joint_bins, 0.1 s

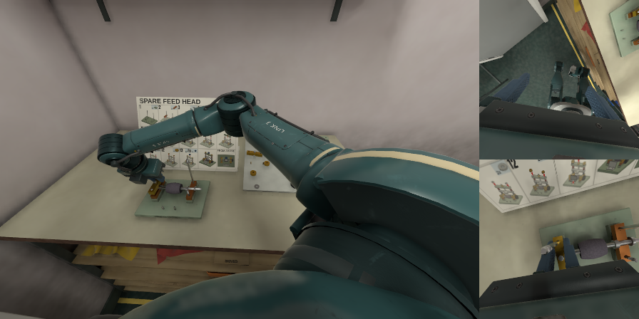R joints 92 15 -104 77 -109 84 111, 574 -103 914, 30 -29 -91, -71 -71 -1, 18. L joints 136 50 -98 121 130 -98 72, 305 177 1165, 0 0 -100, 0 -100 0, 110. Torso joints 389. Base. Head -42 40. Camera 93 -57 1327, 57 -51 -64, -67 -74 0

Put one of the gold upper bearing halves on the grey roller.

128 127 128 127 128 128 128 0 128 128 128 128 128 128 128 255 128 128 128 128 128 128
